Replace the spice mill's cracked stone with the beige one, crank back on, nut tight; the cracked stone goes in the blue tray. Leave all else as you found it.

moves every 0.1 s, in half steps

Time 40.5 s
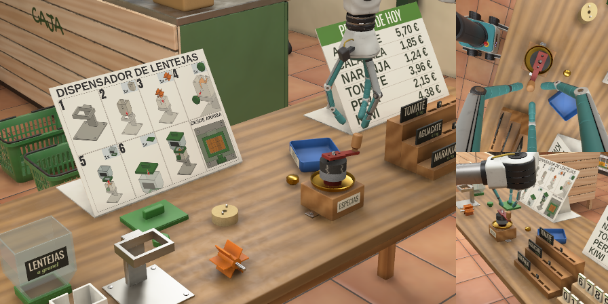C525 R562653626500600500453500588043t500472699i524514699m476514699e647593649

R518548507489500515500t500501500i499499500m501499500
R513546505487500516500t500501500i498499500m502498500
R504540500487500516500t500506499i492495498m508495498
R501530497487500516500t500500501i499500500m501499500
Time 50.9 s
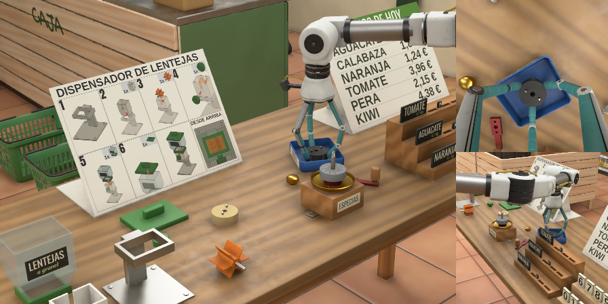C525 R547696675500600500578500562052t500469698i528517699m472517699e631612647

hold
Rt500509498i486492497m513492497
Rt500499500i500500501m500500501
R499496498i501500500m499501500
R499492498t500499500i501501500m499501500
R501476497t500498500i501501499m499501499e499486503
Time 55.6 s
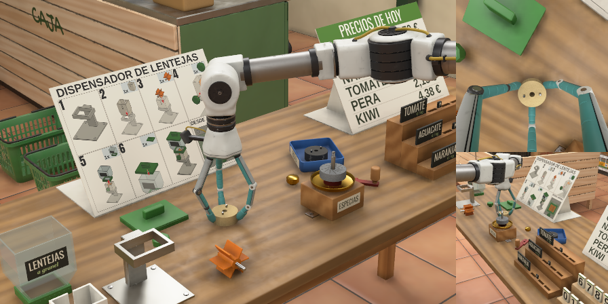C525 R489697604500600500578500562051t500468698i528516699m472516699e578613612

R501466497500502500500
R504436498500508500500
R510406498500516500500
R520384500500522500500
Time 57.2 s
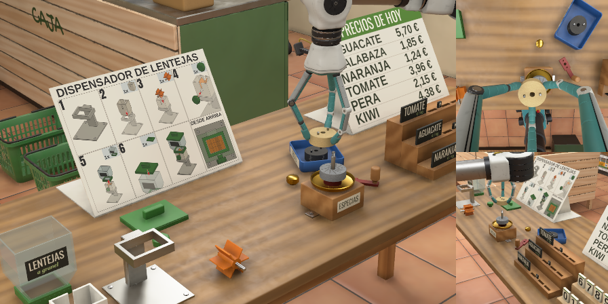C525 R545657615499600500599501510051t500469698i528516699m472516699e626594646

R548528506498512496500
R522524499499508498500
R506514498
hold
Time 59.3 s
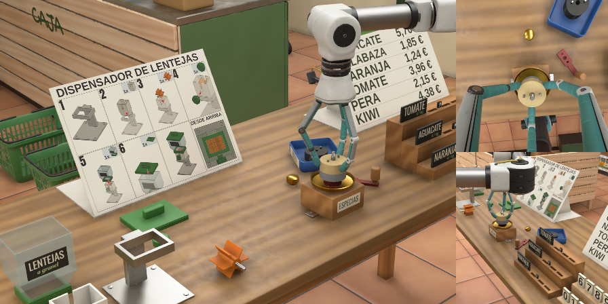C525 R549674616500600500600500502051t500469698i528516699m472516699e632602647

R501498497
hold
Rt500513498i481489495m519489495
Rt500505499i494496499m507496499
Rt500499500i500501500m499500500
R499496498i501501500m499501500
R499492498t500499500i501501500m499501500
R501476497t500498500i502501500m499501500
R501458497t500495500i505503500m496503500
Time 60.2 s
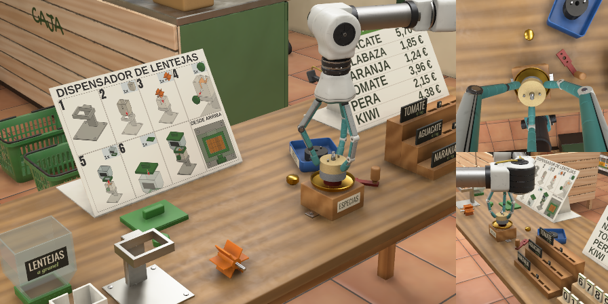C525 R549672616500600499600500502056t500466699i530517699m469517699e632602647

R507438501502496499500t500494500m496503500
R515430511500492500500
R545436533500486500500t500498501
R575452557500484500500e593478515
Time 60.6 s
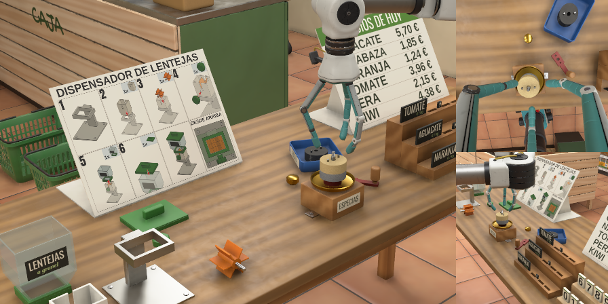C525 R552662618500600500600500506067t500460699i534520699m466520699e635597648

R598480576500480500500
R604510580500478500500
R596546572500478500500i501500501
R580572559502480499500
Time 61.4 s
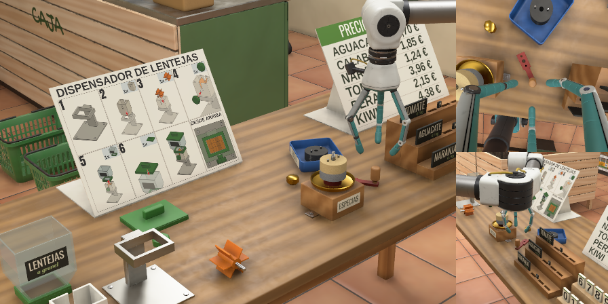C525 R577677638500600500596500529068t500460700i535520700m466520699e665604649

R501526497
hold
hold
hold
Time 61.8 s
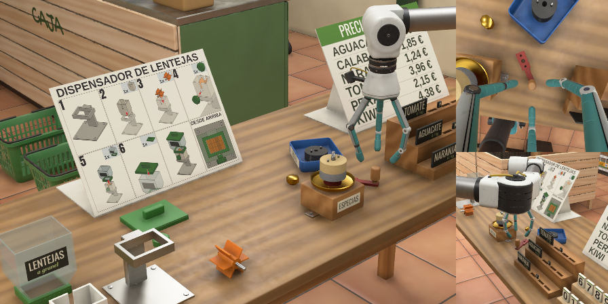C525 R577681638500600499595500531068t500460700i535520700m466520699e665605649

R499514498t500503500i497499500m502499501
R498532501t500508500i492496500m507496501
R498544501t500512500i489494500m510494500
R499542498t500507500i495497500m505497500
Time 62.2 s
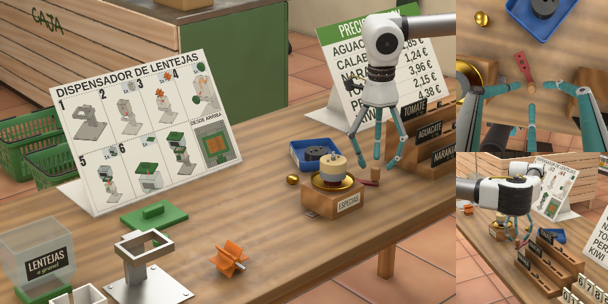C525 R577686639500600499595500531052t500468700i528516700m472516700e665607649

R500534496t500505499i493496498m507496498
R500528496t500502500i498498500m502499500e502506499
Rt500502499i497498499m503498499
R499506498t500507498i492495498m508495498
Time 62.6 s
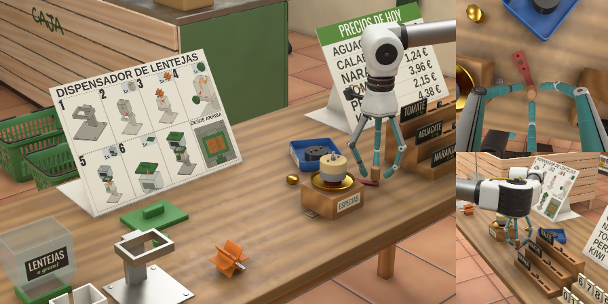C525 R577691639500600499595500531040t500473699i523513699m477513699e665609649

Rt500501500i499500500m501500500
Rt500504500i494497499m505497499
Rt500498502i503502502m497502502
Rt500500501i500500501m500500501
Rt500505501i496498501m504498501
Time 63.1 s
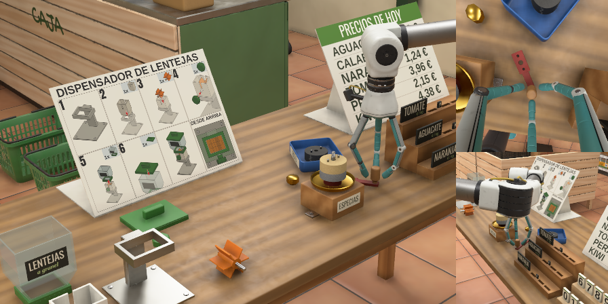C525 R577692639500600499595500531034t500476700i520511699m480512699e665609649

Rt500512500i491495500m510495500
Rt500505499i494497499m505497499
Rt500514495i483490493m517490494
Rt500523490i471483486m528483486
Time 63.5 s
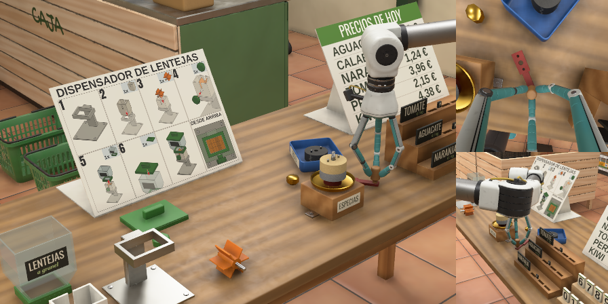C525 R577692639500600499595500531017t500485698i512507698m487507698e665609649

R498492496t500529488i465479482m535480482
R498474496502496499500t500527489
R498450496502486499500i466479482
R498416496500466500500
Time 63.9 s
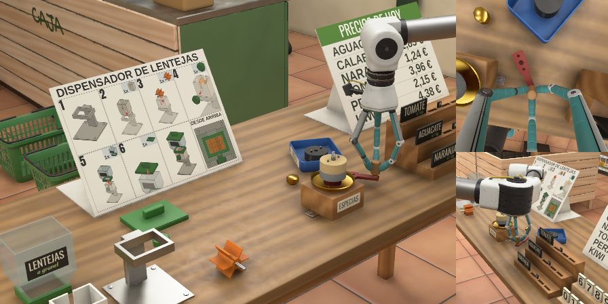C525 R577688639500600500594500534015t500486698i512507698m488507698e665607649

R498390494500446500500
R491368489500430500500
R481362482500424500500
R464368467500420500500e455448502
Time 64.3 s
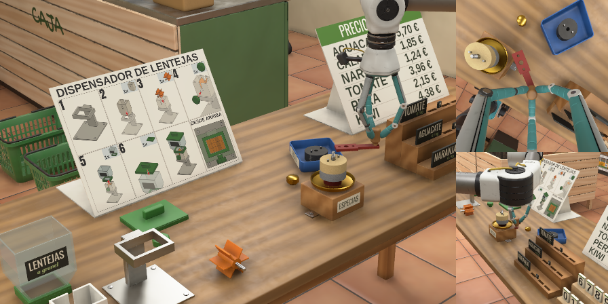C525 R575664637500600500570500571015t500486698i512507698m488507698e663600649

R450386454500422500500
R436430442500430500500
R435474441500440500500
R451510456500456500500
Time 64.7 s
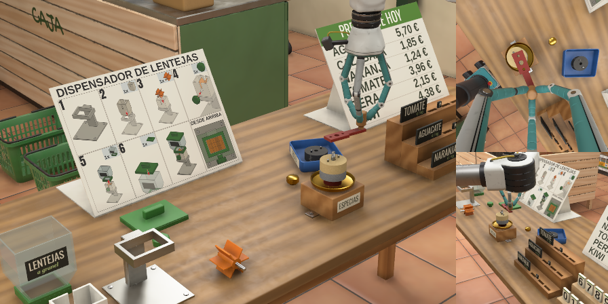C525 R564653628500600500534500594015t500486698i512507698m488507698e650594650

R474524474500472500500
R493520490
R500510496
hold
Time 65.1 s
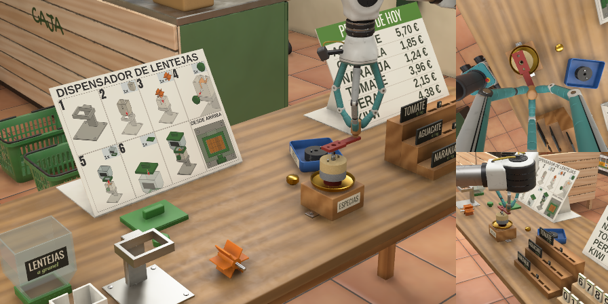C525 R562657626500600500526500596015t500486698i512507698m488507698e647595649

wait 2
R498498496500498500500
R498502496500496500500
R498508496t500526490m535481482
R500514496
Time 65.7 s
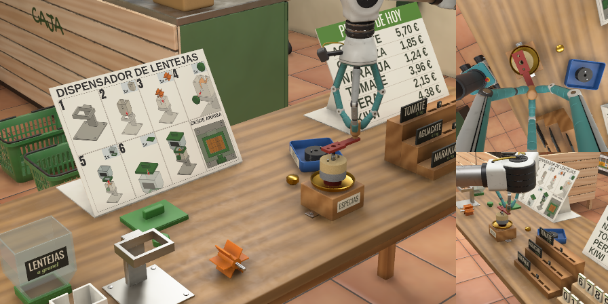C525 R562657626500600500525500597015t500486698i512507698m488507698e646596649

R500518496
R501518497
R501516497
R501514497
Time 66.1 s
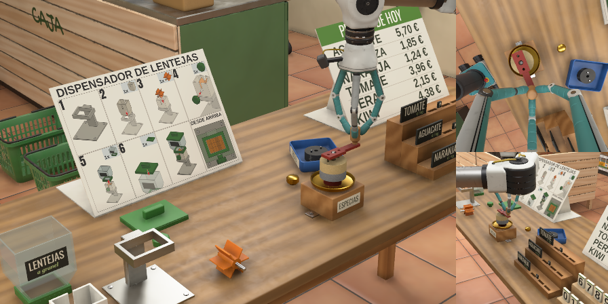C525 R562661626500600500525500597015t500486698i512507698m488507698e647597650

R499510498
R499508498
R498506496
Rt500524490i465478481m535480481
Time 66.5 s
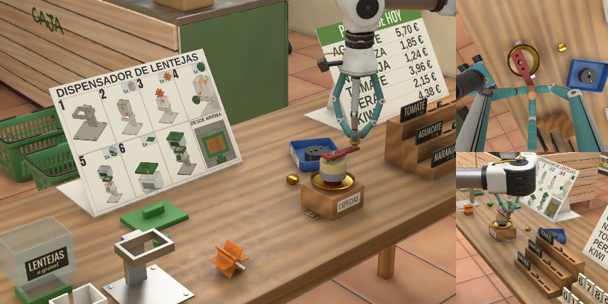C525 R562663626500600500525500597015t500486697i512507698m488508698e647598650

hold
hold
Rt500518494i474483487m528484486
R498496496t500506498i491494496m510494496
Rt500499500i501500500m499500500
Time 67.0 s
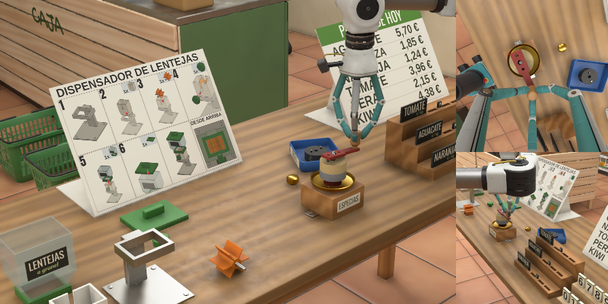C525 R562663626500600500525500597016t500487697i512508698m488508699e647598650

R498492496t500499500i501500500m499500500
R500480496t500498500i501500500m499500500
R498462496t500498500i501500500m499500500
R496450500500494500500t500494500i506503500m494503500
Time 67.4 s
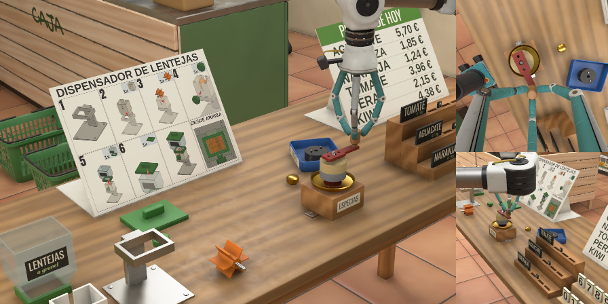C525 R562661626500600500525500597021t500484697i514509699m485509699e647597650

R485446506500488500500t500489501i510505500m491505500
R455456521500474500500t500491502i509504501e465476495
R421468540502462499500t500494502
R395492556502450499500
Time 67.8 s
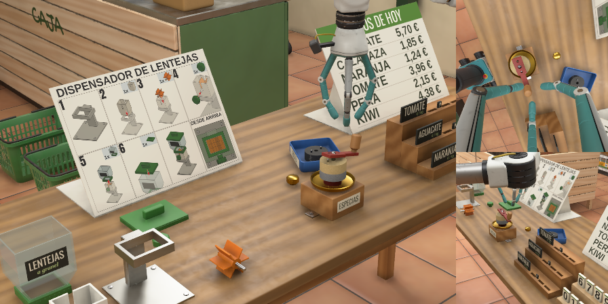C525 R557653628500600499515501599041t500473699i523514699m477514699e640593649

R387516561502446499500m499500500
R396550557501444502500
R410580549501444502500
R433608537501444502500
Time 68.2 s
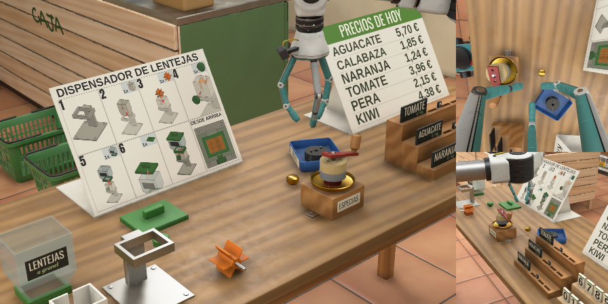C525 R538657639501600499481501598043t500472700i524514700m476514699e624596645

R454620524503444503500
R473616514503450503500
R485600506503458503500
R494576501501468502500
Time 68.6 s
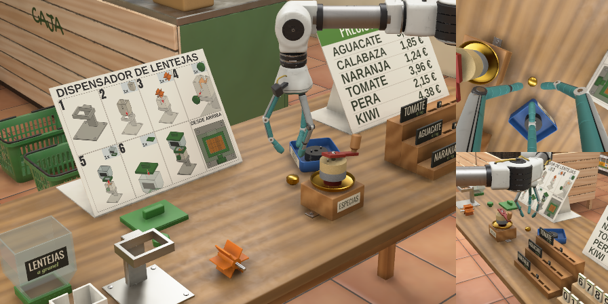C525 R530680644501600500448501585043t500472700i524514700m476514699e618605643

R497552499501478502500
R499528498
R501510497
hold
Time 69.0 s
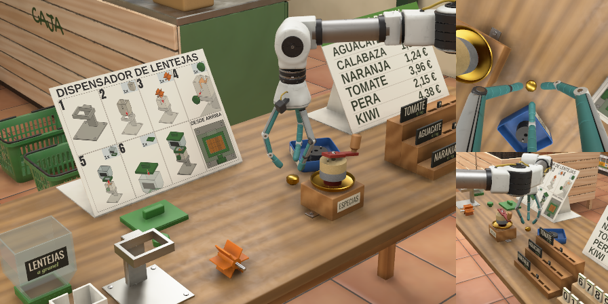C525 R529687644500600500440500580043t500472700i524514700m476514699e618609643

hold
R503512497t500502500i499499500m502499500
R502528495t500504499i495497499m504498499
R502538495t500508498i490494497m510494498
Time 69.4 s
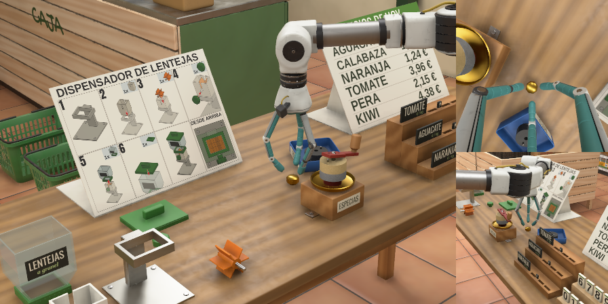C525 R529691644500600500440500580037t500475699i521512699m478513699e619610643

R501536497t500501500i498499500m501499500
R501532497t500497501i504502501m497501501
R501524497t500496501
R500514496m498501501
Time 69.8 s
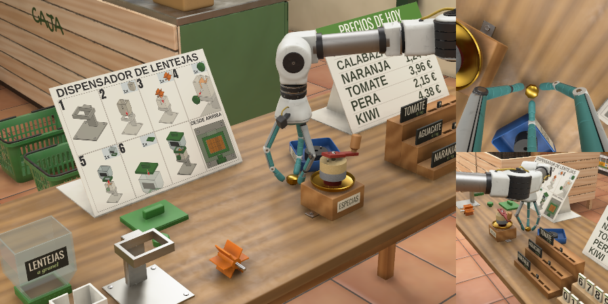C525 R530696644500600500440500580038t500474699i522512699m478512699e618613642

hold
hold
hold
Rt500502500i498499500m503499500
Rt500505500i496498500m505497500
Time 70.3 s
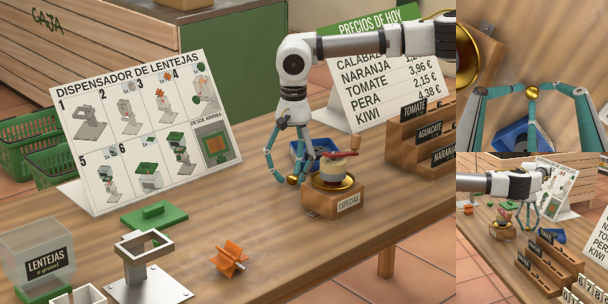C525 R530697644500600500440500580036t500475699i522512699m479512700e618614642

Ri496498500
Rt500504500i496498500m505497500
Rt500504500i496498500m504498500
Rt500504500i496498500m501500499
Rt500503499i495497499m506497498
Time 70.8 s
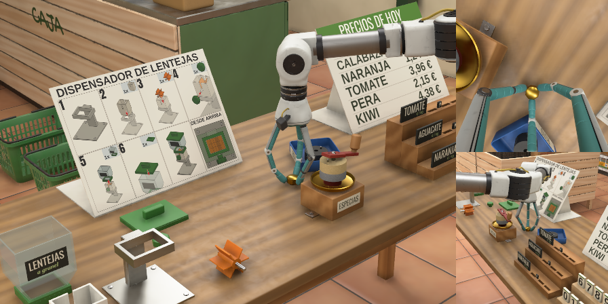C525 R530697644500600500440500580027t500481700i518510700m482510700e618614642

Rt500508497i488493496m514492495
R499494498500498500500t500510497i487492495m516491495
R501478497500496500500t500509497i487493495m514492495
R501456497500492500500
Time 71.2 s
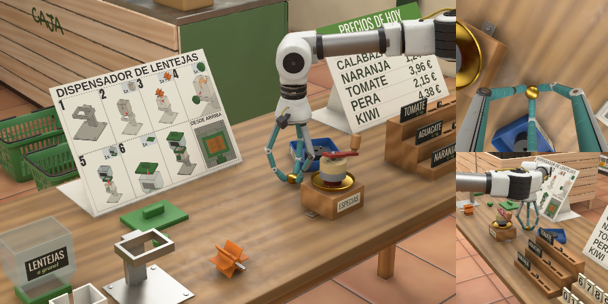C525 R530695644500600500439500579025t500481699i517509699m484509699e619613642

R502424495500480500500
R504398494500468500500
R506380489502456499500t500510497i485492495m515491495
R511372480502452499500t500512496i484491493m517490493
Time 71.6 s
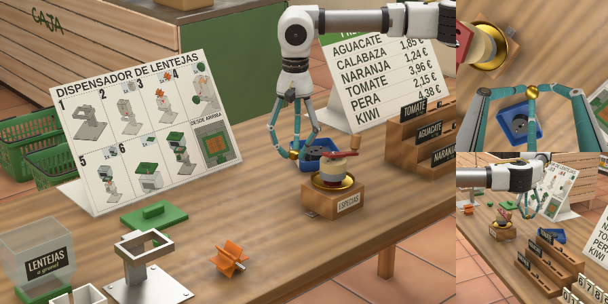C525 R530678643500600500424500565025t500481699i516510699m484509699e620606644

R518372466500448500500t500514496i482490493m519489493
R528376453499448498500
R544396435499448498500t500513496m520490492
R556418417499450498500i483489493e534462509
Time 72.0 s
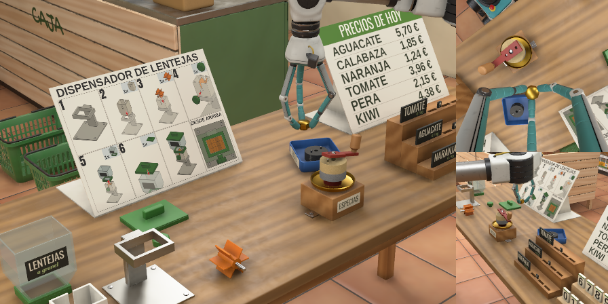C525 R536657634499600500407499537024t500482699i516510699m484509699e623596645

R566452404499450498500e544478512
R567482402499452498500
R555516415499458498500
R539540438499466498500
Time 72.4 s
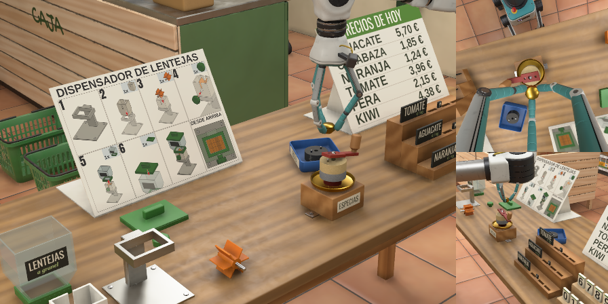C525 R546654620499600501401499512024t500482699i516509699m484509699e630593647

R520546465499480498500
R509540485
R502522495
hold
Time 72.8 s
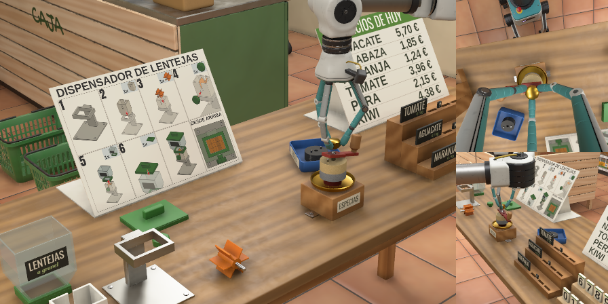C525 R549662616500600500400500503024t500482699i516509699m484509699e631597647

hold
hold
R501498497
R501502497
R500508496
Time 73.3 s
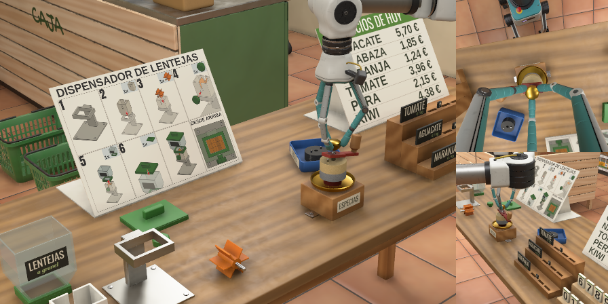C525 R549662616500600500400500503024t500482699i516509699m484509699e631598647

R500512496500498500500
R500514496
R501514497
hold
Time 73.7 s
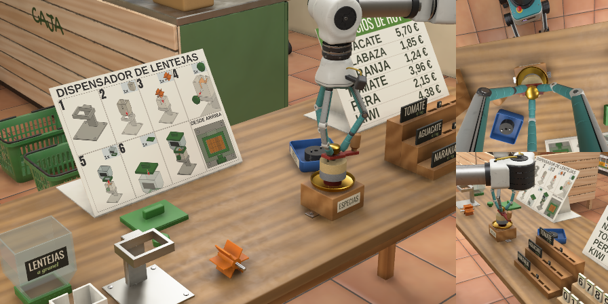C525 R549665616500600500400500502024t500482699i516509699m484509699e631599647

hold
Ri482490493m518489493
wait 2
R501500497500520500500
R501500497500544500500
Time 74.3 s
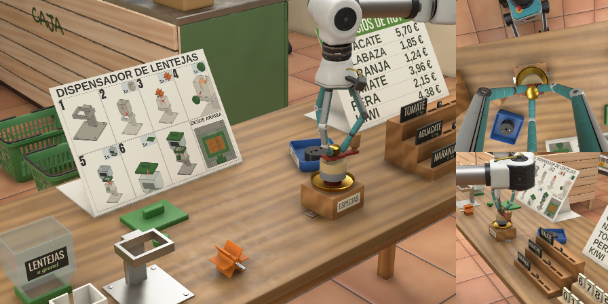C525 R549665616500600500400500505024t500482699i516509699m484509699e631599647

R500500496500582500500
R500500496500612500500
R498500496500632500500e503498501
R499500498500638500500
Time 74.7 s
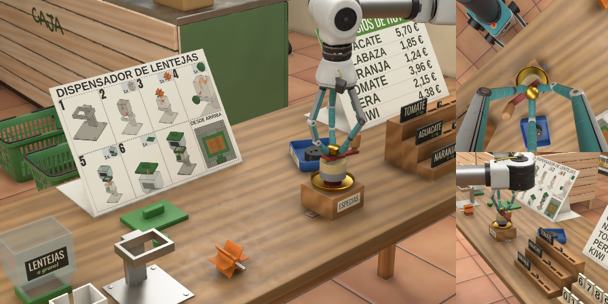C525 R549665616500600500421500561024t500482699i516509699m484509699e631599647

R499500498500640500500
R501500497500642500500
R501500497500642500500
R501500497500640500500e504496500
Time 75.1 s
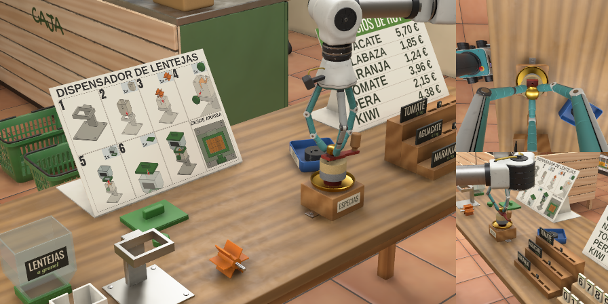C525 R549665616500600500496500600024t500482699i517509699m484509699e632599647

R499500498500640500500
R499500498500640500500
R501500497500642500500
R501500497500640500500
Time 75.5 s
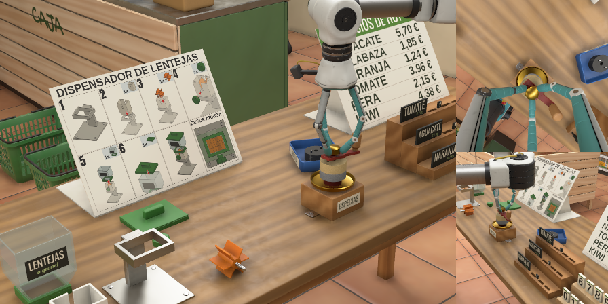C525 R549666616500600500573500568024t500482699i516509699m484509699e632598647

R501500497500640500500
R501500497500640500500i481491493m518488493e503496501
R501500497500640500500
R501500497500640500500
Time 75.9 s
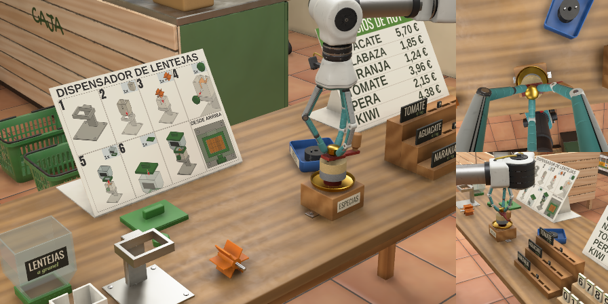C525 R549666616500600500599500488024t500482699i516509699m484509699e632598647

R501500497499640498500
R501500497499640498500
R499500498499640498500
R501500497502640499500e504496500
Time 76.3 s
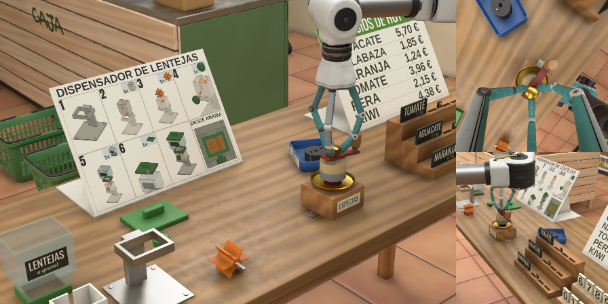C525 R549666616500600499555500416024t500482699i516509699m484509699e632598647

R501500497502640499500
R501500497502640499500
R501500497500640500500
R501500497500632500500e503498501
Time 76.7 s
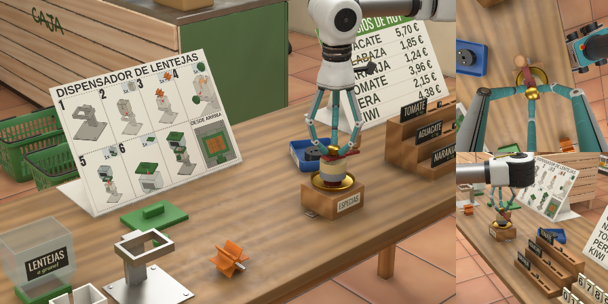C525 R549666616500600500472500404024t500482699i516510699m484509699e632597647

R501500497500592500500i483489493
hold
hold
R501500497500502500500
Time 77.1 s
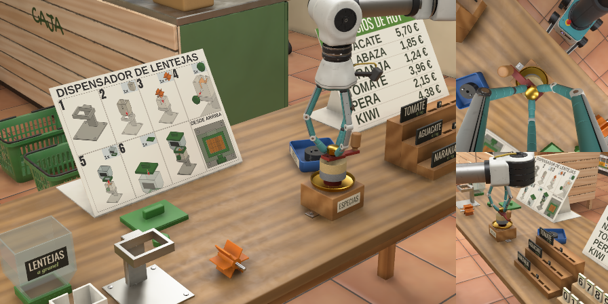C525 R549666616500600500436500423024t500482699i516509698m484509699e632596647

hold
hold
R501498497500500500500
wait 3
R501498497500496500500t500511497i486491495m516491494
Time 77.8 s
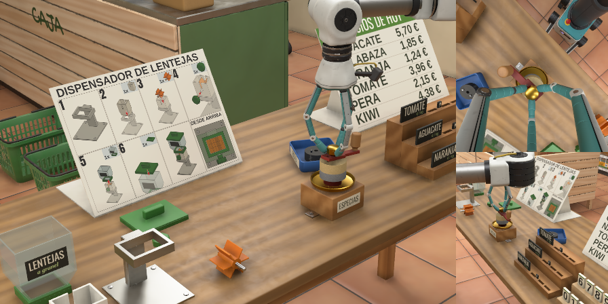C525 R549666616500600500436500423024t500482699i516509698m484509699e632596647

R501500497500492500500t500505499i494496498m507496498
R501500497500490500500t500499500i501500500m499500500
R499500498500484500500t500499500i501500500m499501500
R499500498500446500500t500498500i502500500m499501500
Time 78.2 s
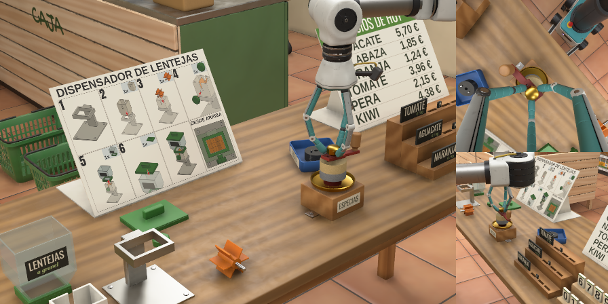C525 R549666616500600500440500420028t500480699i517510699m481510700e632597647

R498498496500404500500t500498500i502501500m499501500
R500498496500374500500t500498500
R500496496502364499500t500499500
R501498497502362499500t500499500i501500500m498501500
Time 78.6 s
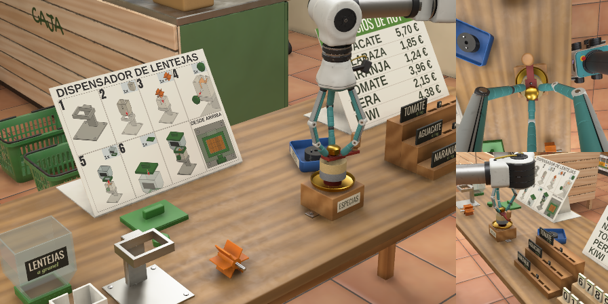C525 R549666616500600500514500401031t500478699i519511699m480510700e632598647

R499496498500362500500t500499501i502501501e503500501
R499496498500362500500t500498501m499501500
R499496498500362500500m500501500
R500498496500362500500
